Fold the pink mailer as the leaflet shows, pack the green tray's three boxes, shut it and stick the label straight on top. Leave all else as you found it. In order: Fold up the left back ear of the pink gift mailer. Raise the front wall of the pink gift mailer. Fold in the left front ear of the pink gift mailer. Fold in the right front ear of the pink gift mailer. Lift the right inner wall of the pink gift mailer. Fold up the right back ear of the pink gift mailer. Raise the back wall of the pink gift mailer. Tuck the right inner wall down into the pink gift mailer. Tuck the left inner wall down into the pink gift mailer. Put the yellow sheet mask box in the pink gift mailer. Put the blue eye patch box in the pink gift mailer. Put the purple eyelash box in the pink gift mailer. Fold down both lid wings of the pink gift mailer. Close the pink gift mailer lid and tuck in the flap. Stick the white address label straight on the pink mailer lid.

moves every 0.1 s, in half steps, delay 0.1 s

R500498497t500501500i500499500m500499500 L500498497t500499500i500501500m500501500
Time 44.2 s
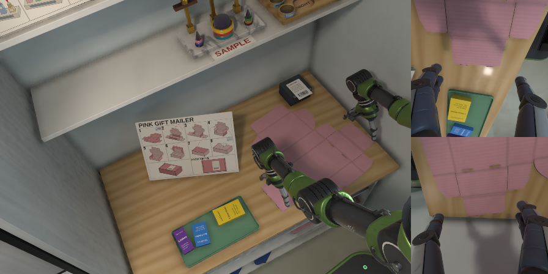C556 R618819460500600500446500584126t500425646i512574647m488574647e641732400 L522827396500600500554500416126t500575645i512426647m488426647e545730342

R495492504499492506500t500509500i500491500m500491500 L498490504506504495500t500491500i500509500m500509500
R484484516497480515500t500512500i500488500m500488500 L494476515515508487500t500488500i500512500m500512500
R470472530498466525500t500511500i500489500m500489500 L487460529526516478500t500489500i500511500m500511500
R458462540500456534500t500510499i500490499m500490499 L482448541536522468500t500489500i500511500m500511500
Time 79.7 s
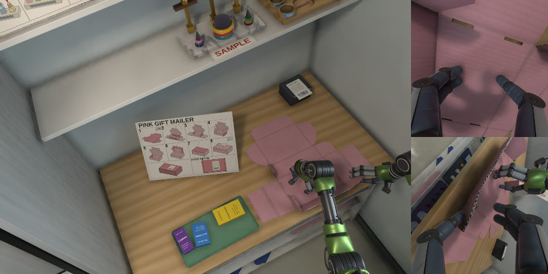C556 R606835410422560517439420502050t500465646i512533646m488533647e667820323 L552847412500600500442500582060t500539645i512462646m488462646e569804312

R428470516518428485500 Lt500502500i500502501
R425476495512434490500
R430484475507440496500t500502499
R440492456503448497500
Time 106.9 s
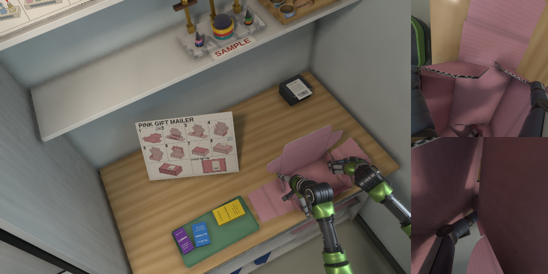C556 R588842430444564553421476444000t500494645i512509646m488509646e658818324 L541838395490598515447482583126t500596633i512401632m488401631e568815292

L498494501
L498494501497498497500t500499500
L498494501m500502501
L500496503497498500500i500501500m500502501
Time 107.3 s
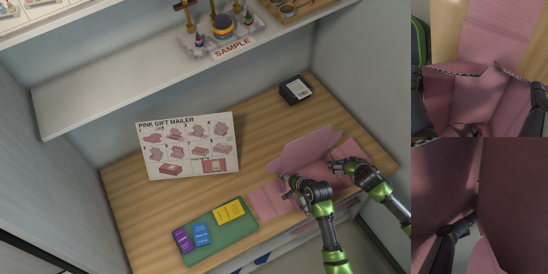C556 R588842430444564553421476444000t500494645i512509646m488509646e658818324 L540837396491599514447483583126t500595633i512401631m488402632e568815293

L500496503497500500500t500499501i500502501m500503502
L500494503t500498501i500503502m500503502
L500494503497498497500m500504502
L498494501t500498501
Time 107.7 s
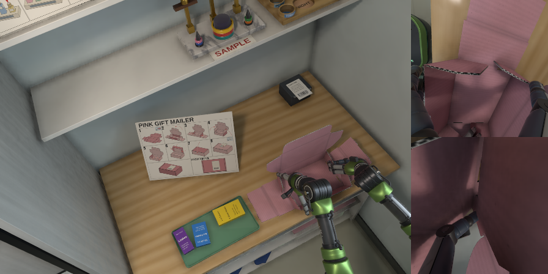C556 R588842430444564553421476444000t500494645i512509646m488509646e658818324 L540837396492599513446485583126t500594633i512403632m488404633e568814295

L498494501t500496503i500504503m500505503
L498494501497500500500t500496503i500504503m500505503
L500494503497500500500t500495503i500505503m500505503
L500494503496500498500t500495503i500505503m500506503
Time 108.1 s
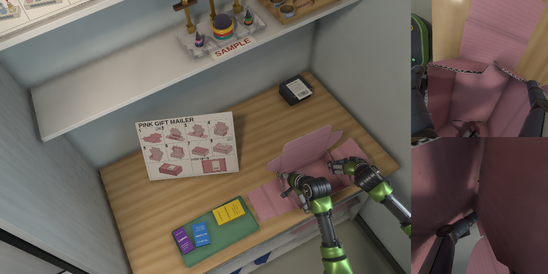C556 R588842430444564553421476444000t500494645i512509646m488509646e658818324 L540836397493599512445486582126t500590636i512406635m488408635e567813296

L500494503t500495503i500506502m500506503
L500494503497498497500t500494503i500505502m500506503
L500494503t500492504i500507503m500508504
Lt500492504i500506503m500507504
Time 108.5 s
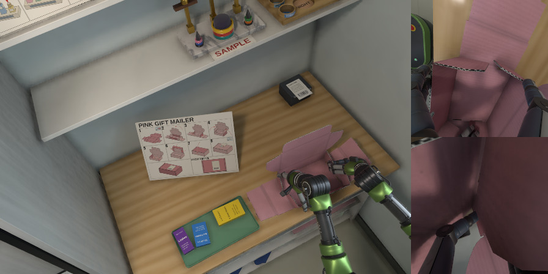C556 R588842430444564553421476444000t500494645i512509646m488509646e658818324 L540835397494599510445488583126t500585639i512413638m488413638e567812298

L498496501497498500500t500493504m500507504
L498498501t500494503i500504502
L498498504496498498500t500486506i500511506m500513507
Lt500487506m500513507
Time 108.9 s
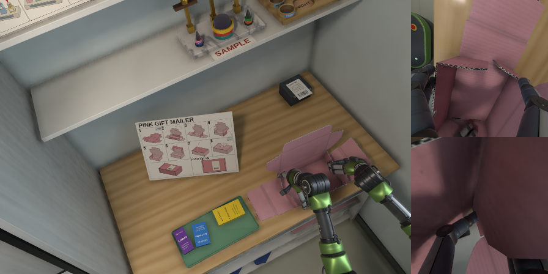C556 R588842430444564553421476444000t500494645i512509646m488509646e658818324 L540834398494599509444489582126t500579642i512419641m488419641e567812299

L498498501t500487505i500509505m500512506
L498502501t500486504i500510505m500514505
L498502501497498497500t500490502i500507503m500510503
Ri500483490 Lt500495501i500503501m500505501
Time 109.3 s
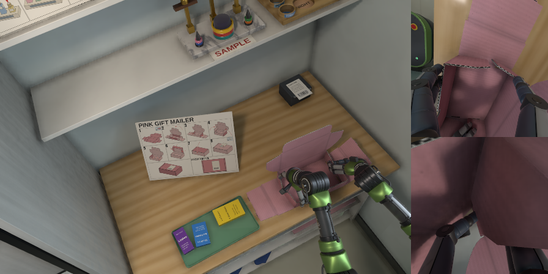C556 R588842430444564553421476444000t500494645i512509646m488509646e658818324 L539833399494599509444490582123t500569646i512430647m488429647e567811300

L498504501495498497500t500502500i500497499m500499500
L498502501t500505499i500494498m500497499
L498502504i500496498
L498502504t500503499
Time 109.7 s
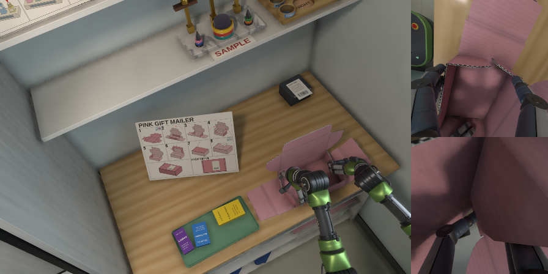C556 R588842430444564553421476444000t500494645i512509646m488509646e658818324 L539833399495600508443491582123t500570646i512431648m488430647e566811301

hold
hold
L500500500499498498500m500502501
hold
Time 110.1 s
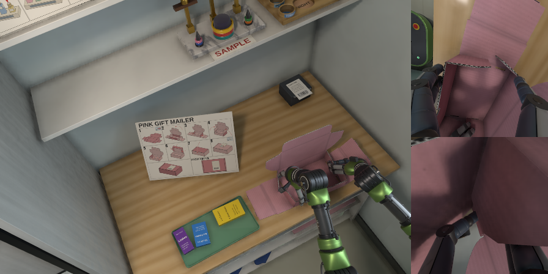C556 R588842430444564553421476444000t500494645i512509646m488509646e658818324 L539833399495600507443492582126t500573645i512429646m488427646e566810302

Lm500503501
hold
Lm500504501
Lt500499500
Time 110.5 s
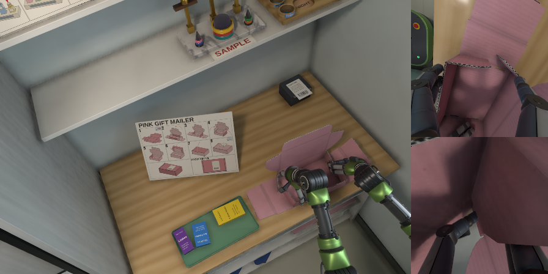C556 R588842430444564553421476444000t500494645i512509646m488509646e658818324 L539833399496600507442492581126t500573645i512429646m488428646e566810302

hold
Lm500503501
hold
L500498500503500503500t500501501i500498500m500501501
L500494500508500506500m500500501
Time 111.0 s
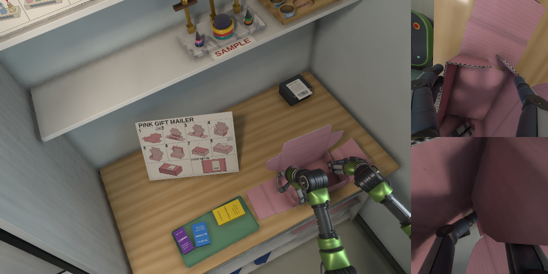C556 R588842430444564553421476444000t500494645i512509646m488509646e658818324 L539833399496600507442492581126t500573645i512429646m488429646e566810302

L500492503512502508500t500503500i500497500m500498500
Li500498500m500498500
L498498504505502503500t500504498i500496499m500496499
L499500506501502502500
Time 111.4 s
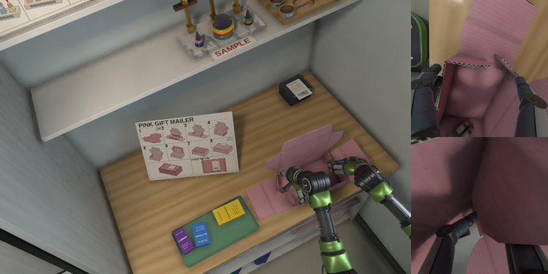C556 R588842430444564553421476444000t500494645i512509646m488509646e658818324 L539832400492599512443486581126t500576645i512425646m488425646e567811300

L499500506i500498499m500498499
hold
hold
Lm500502501
hold
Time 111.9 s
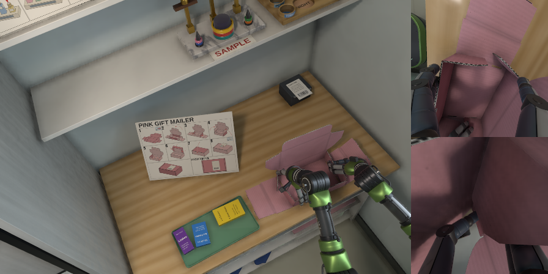C556 R588842430444564553421476444000t500494645i512509646m488509646e658818324 L538832401492599512444485582126t500578644i512423645m488421644e567811300

Lm500503501
L499500498
L493500495502490499500m500503501
L491502492500482497500
L488504492496480493500
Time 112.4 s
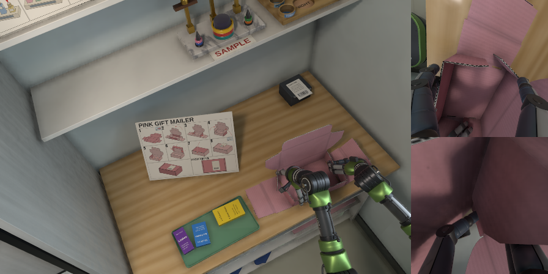C556 R588842430444564553421476444000t500494645i512509646m488509646e658818324 L538832401492599512442485580126t500578644i512423645m488423645e567811300

L491508495491484489500m500502501
L494510499488492489500
L500508503488500492500
L504504505491510495500m500503501
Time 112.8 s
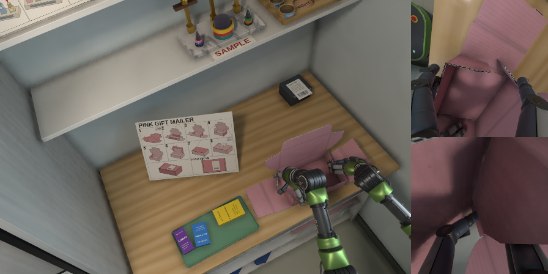C556 R588842430444564553421476444000t500494645i512510646m488509646e658818324 L537834400497600507435492576126t500578644i512423645m488422645e566810303

L508502506494516499500
L509500508498518501500
L511500507500516503500m500502501
L505498503501508502500
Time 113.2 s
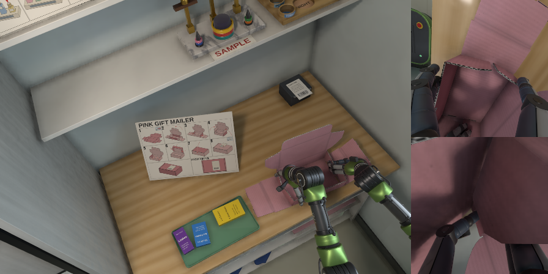C556 R588842430444564553421476444000t500494645i512510646m488509646e658818324 L538834401498600504442496581126t500578644i512423645m488424645e565808305

L502496499505498503500
L501490494511496507500
L502486493515498508500
L503488497512502508500m500501501
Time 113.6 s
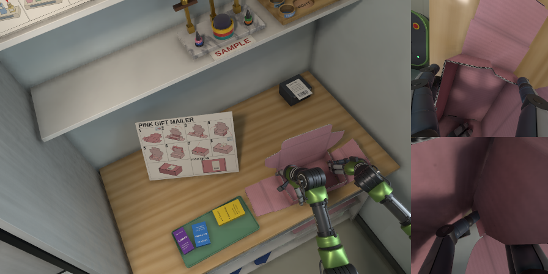C556 R588842430444564553421476444000t500494645i512509646m488509646e658818324 L538833401495600507442491581126t500578644i512423645m488424645e565809304

L504494499508506506500
L504498502
Lm500501500
hold
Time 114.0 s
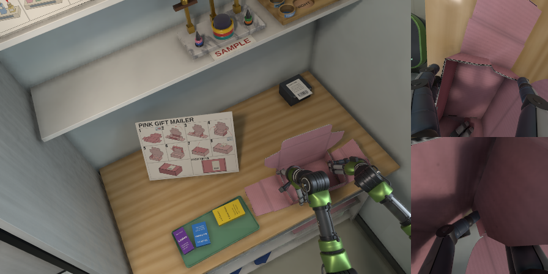C556 R588842430444564553421476444000t500494645i512509646m488509646e658818324 L538832401492599512445486582126t500578644i512423645m488423645e567811301

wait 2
L494500502500512500500m500501500
L491502505500524500500m500500499
L491504505499524498500m500499500
L494506502495514497500i500501500
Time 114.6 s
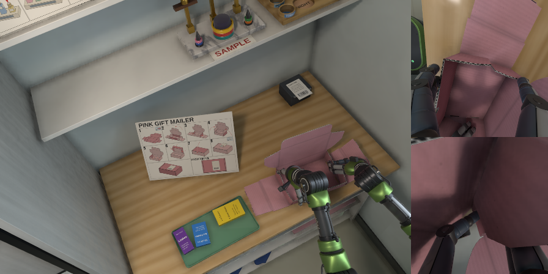C556 R588842430444564553421476444000t500494645i512509646m488509646e658818324 L538833402493599512450486585126t500578644i512423645m488423645e566811300

L498506501493504495500t500496501i500504501m500502501
L498504501492500496500t500492503i500506502m500506502
L498502501495500497500t500489504i500508503m500509503
Rm500484492 L498500501t500493503i500505502m500506502
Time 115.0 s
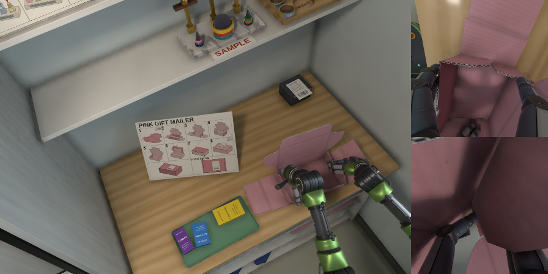C556 R588842430444564553421476444000t500494645i512509646m488509646e658818324 L537834402495599509455489589126t500576644i512426646m488423645e565810302

L498502501496498498500t500496502i500502501m500504502
Lt500499501i500498500m500501501
L500502503t500501500i500497499
Lt500499500i500499499m500502501
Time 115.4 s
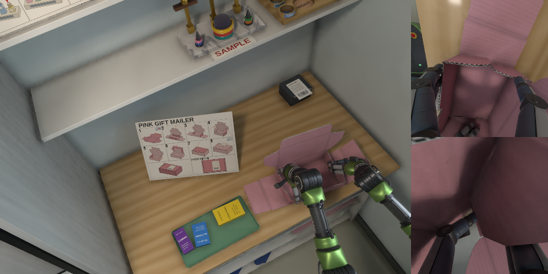C556 R588842430444564553421476444000t500494645i512509646m488509646e658818324 L537833403496600508454491589126t500573646i512430647m488426646e564809303

L500502503t500496502i500503501m500505502
L500502503497498497500t500492503i500506502m500508503
L500502503t500487504i500509503m500512504
L498504501496498498500t500487503i500508502m500511503
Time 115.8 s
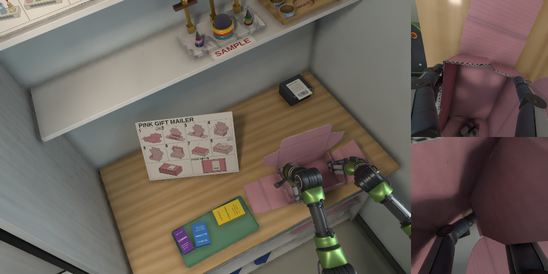C556 R588842430444564553421476444000t500494645i512509646m488509646e658818324 L537833403496600508454491588126t500572647i512431648m488427647e564809304

L498504501
Li500504501m500508502
L498506501t500491502i500504501
Lm500508502
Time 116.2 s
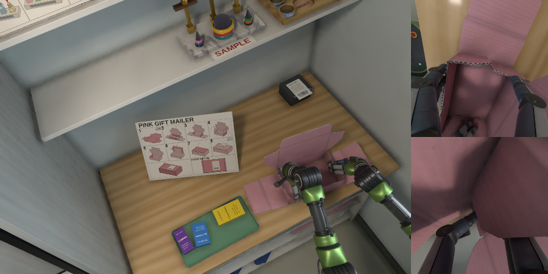C556 R588842430444564553421476444000t500494645i512509646m488509646e658818324 L537832404496600508454491588115t500566648i512436649m488432648e564808305

hold
Li500504500
Li500503500m500507501
Lt500493501
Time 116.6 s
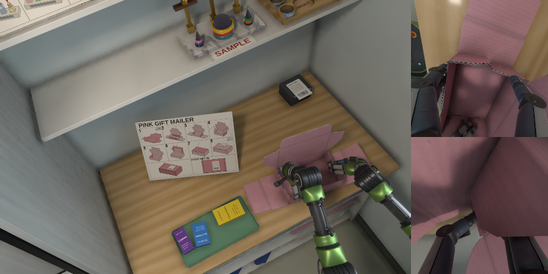C556 R588842430444564553421476444000t500494645i512509646m488509646e658818324 L537832404496600508454491588114t500565648i512437649m488433648e564808305

Lt500494501
L500506497t500495501i500502500m500505501
R500506500 Lt500496501i500501500
R500504500 L501506494t500501500i500497499m500501500
R500502500t500505498i500491496m500492497 Lt500505499i500493498m500497499
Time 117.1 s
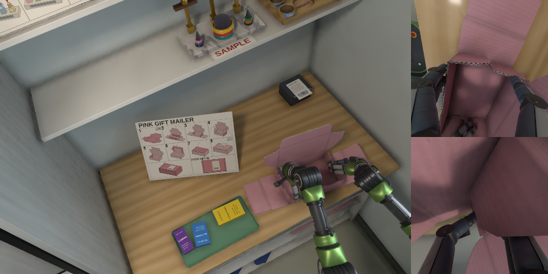C556 R588842430444564553421476444000t500494645i512509646m488509646e658818324 L537833404496600508454491588114t500566647i512437649m488433648e564808305

Rt500501500i500499500m500499500 Lt500507498i500492498m500495499
R500502500t500499500i500502500m500501500 L500504497m500496499
Rt500497500i500503500m500502500 Lt500504499m500498500
Rt500496500i500503499m500503499
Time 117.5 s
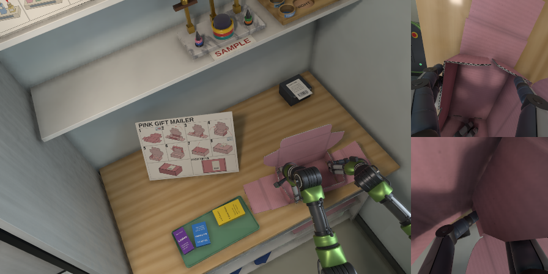C556 R588842430444564552421476444001t500493645i512512647m488511647e658818324 L537833403496600507454492588126t500573645i512429647m488427646e564809304

Rt500489500i500507500m500508500
Rt500488500i500507500m500509500
Rt500491500i500504500m500505500 Lt500497502m500503501
Ri500502500m500502500 Lt500496502
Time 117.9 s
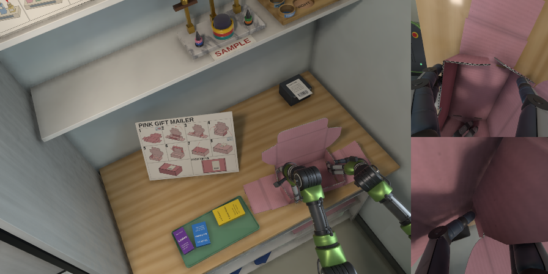C556 R588842430444564552421476444019t500482645i512518647m488518647e658818324 L537833404496600507454492588126t500577644i512429647m488426646e564808305

Lt500500501i500501500
Lt500495502i500505502m500506503
Lt500490503i500509502m500510503
R505494496t500498500i500502500m500502500 Lt500488504i500509502m500511503
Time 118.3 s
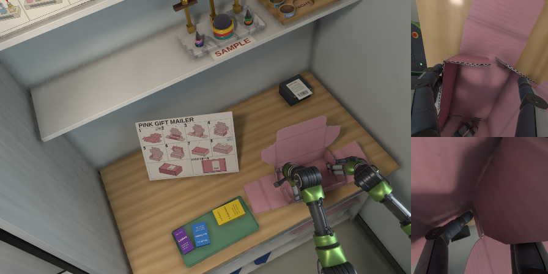C556 R588842430444564552421476444022t500480645i512519646m488519647e658818324 L537833403496600507454492588126t500578644i512431647m488427647e564808305

R509488490 Lt500489504
R523474478t500496500i500504500m500504500 Lt500494502i500502501m500505502
R536460465 Lt500494503i500503500m500505501
R542444463506500495500t500494500i500506500m500506500 Lt500497502i500501499m500504500
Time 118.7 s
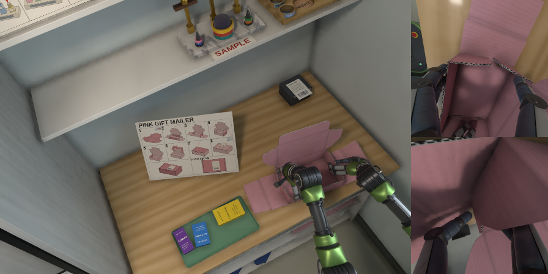C556 R590840428444564552421476444027t500477645i512522647m488521647e659819323 L537833403496600507454492588120t500572646i512437649m488433648e564809304

R535434471517498486500 Lt500498501i500500499m500502499
R530424483529498479500 Lt500499500i500498499m500501499
R532416494538502474500 Lt500499500
R547428513531514487500
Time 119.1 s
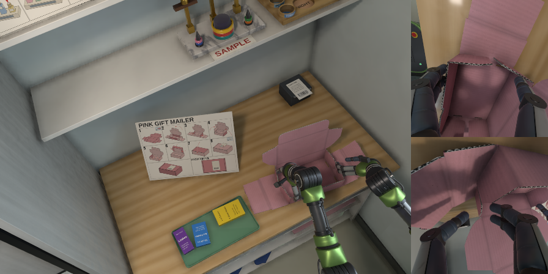C556 R596828423449563558420489442037t500472645i512526647m488526647e663820318 L537833403496600507454492588123t500574646i512437648m488433647e564809304

R570460538512530514500 Lt500498501i500499499m500501500
R587500561494542536500 Lm500501500
R593532574485546544500
R581540566485540536500 Lt500497501i500499500m500501500
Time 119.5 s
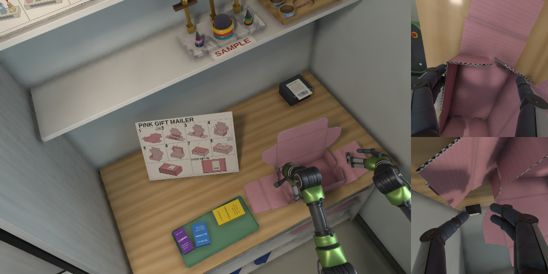C556 R608822430455555570412486455038t500472645i512527647m488527647e664820317 L537833403496600507454492588126t500576645i512436647m488432646e564809304

R559532549489530525500
R536518527493518514500 Li500499500
R519510513
R509504505498504501500
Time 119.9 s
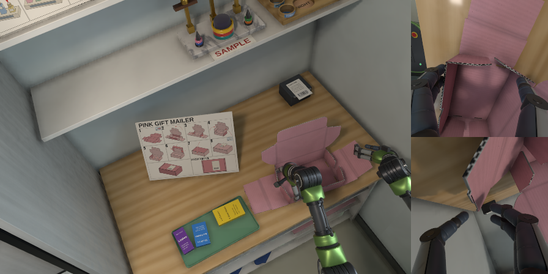C556 R618828439459554574409470472038t500472645i512527647m488527647e665820321 L537833404496600507454492588126t500577644i512435647m488431646e564809304

hold
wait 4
R499498498
R497496497
hold
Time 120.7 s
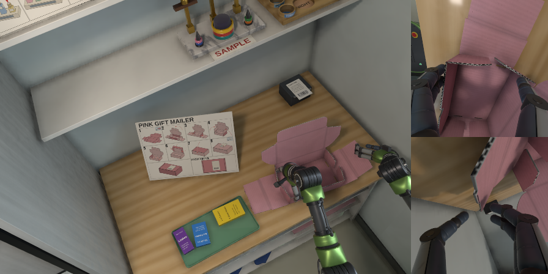C556 R619828440460554574409470473038t500472645i512527647m488527647e665820321 L537833404496600507454492588126t500577644i512435647m488431646e564809304

hold
hold
R482492481500492500500t500503500i500497500m500497500
R459484464499484498500m500497499
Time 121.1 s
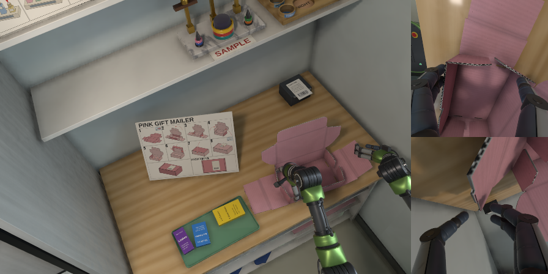C556 R618828439460554574409470473038t500472645i512527647m488527647e664820321 L537833404496600507454492588126t500577644i512435647m488431646e564809304

R433474441499474496500i500497500m500497500
R415472433498466494500t500503499i500497499m500497499
R404500437494460489500t500509497i500493498m500493498
R401532450491460486500t500502500i500498500m500499500
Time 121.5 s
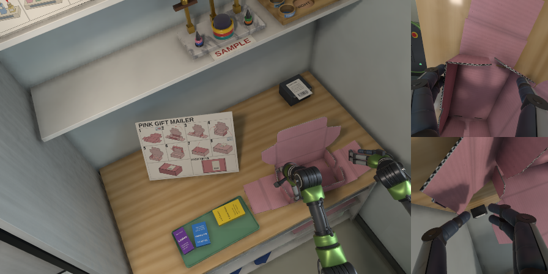C556 R607824430451556567413472460030t500476645i512523646m488523646e664820319 L537833403496600507454492588126t500577644i512435647m488431646e564809304

R418544467491466486500t500505499i500496499m500497499
R439540480494476489500t500499502i500500501m500500501
R460532499495486494500t500501500i500499500
R472532516t500500501i500499501m500500501
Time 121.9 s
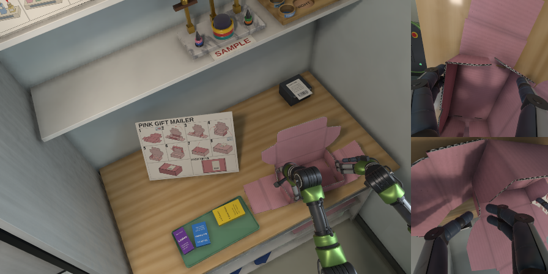C556 R593831424444563554420476445023t500480645i512520646m488520646e662820320 L537833404496600507454492588126t500577644i512435647m488431646e564809305

R476536530t500503501i500497501m500497501
R477540535t500500501i500500501m500499501
R480534529t500504499i500497499m500496499
R487524521t500501500i500498500m500498500
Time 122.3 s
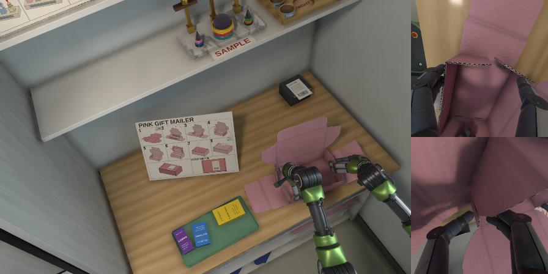C556 R589838429444564553421476444021t500481645i512518647m488519647e659818324 L537833403496600507454492588126t500577644i512435647m488431646e564809304

Rt500505499i500496499m500496499
Rt500508497i500493498m500494498
Rt500499500i500500501m500500501
Rt500501501i500498501m500498501
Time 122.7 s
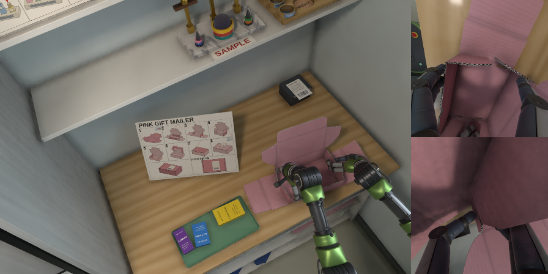C556 R587840431444564553421476444009t500487644i512513645m488514645e657818326 L537833403496600507454492588126t500577644i512435647m488431646e564809304

Rt500500502i500498501m500498501
Ri500495500m500495500
Rt500504501i500495500m500495500 Lm500502501
Rt500505500i500495500m500495500
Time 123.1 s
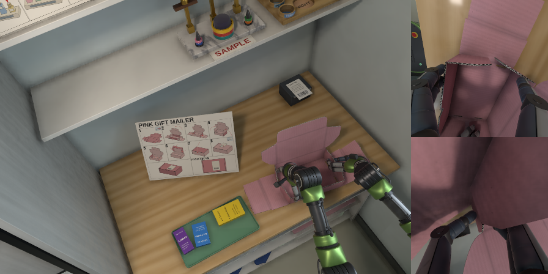C556 R587840431444564553421476444008t500487645i512511647m488512647e657818326 L537833403496600507454492588126t500577644i512435647m488431646e564809304

Rt500505500i500495500m500495500
Rt500506500i500495500m500495500
Rt500504499i500497499m500498499 Lt500495502i500501500m500503501
Rt500509495i500493496m500494496
R499500498t500514492i500489494m500489494
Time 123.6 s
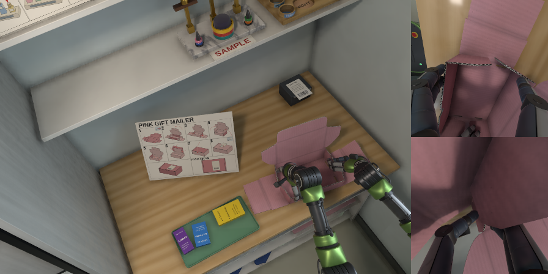C556 R587840431444564553421476444000t500491647i512508648m488508647e657818326 L537833403496600507454492588126t500577644i512435647m488431646e564809304

Rt500515491i500488493m500488494
Ri500488494m500488495
Rt500514493 Lt500496502
Lm500502501
Lt500497502i500500501
Li500499500
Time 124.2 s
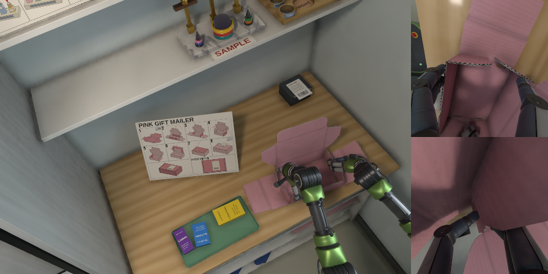C556 R587840431444564553421476444000t500492644i512507646m488507646e657818326 L537833403496600507454492588126t500577644i512435647m488431646e564809304

hold
hold
L500500497503498500500m500502500
L502496496508498504500t500496501
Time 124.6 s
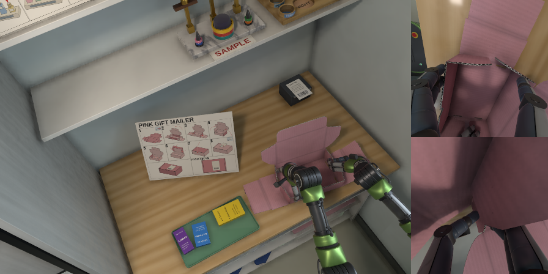C556 R587840431444564553421476444000t500492644i512507646m488507646e657818326 L537833403496600507454492588126t500577645i512434647m488431647e564809304

R500500497503498500500 L502492493512498505500
R502502493507498502500 L502490493514496507500
R504508492510500502500 L498490494511492504500t500499500i500494500m500497501
R502510490514500504500 L495494494507488502500
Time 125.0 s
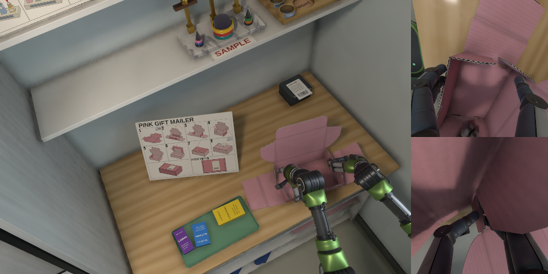C556 R587840431443562554421477443000t500492644i512507646m488507646e658818325 L537832403493599514453485587124t500573646i512434647m488432646e565810301

R502512490514500504500 L495496497503488500500m500496500
R502512490514500504500 L497500497
hold
R501506494
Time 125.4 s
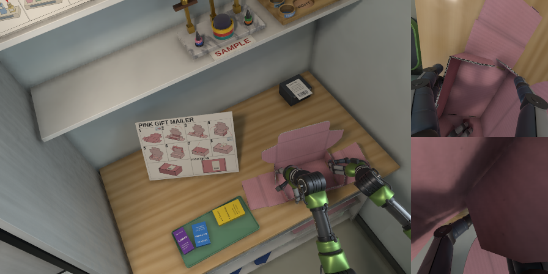C556 R588841430442557559421479442000t500492644i512507646m488507646e660819321 L536832402492598515448483583126t500573646i512428647m488426646e566811300

Lm500501501
Lm500502501
hold
Lm500503501
